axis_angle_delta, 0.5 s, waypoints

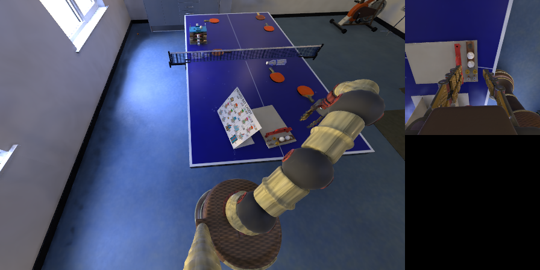R 537 -553 282, 0 0 -100, -98 -21 0, 54. Base. Head -3 60. Camera 44 181 1039, 49 -2 -87, -5 -100 0

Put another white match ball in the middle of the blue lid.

position: 1.1 -0.6 -20.6; rotation: -0.60 -0.79 0.12 0.3
base: 0.0 0.0 0.0
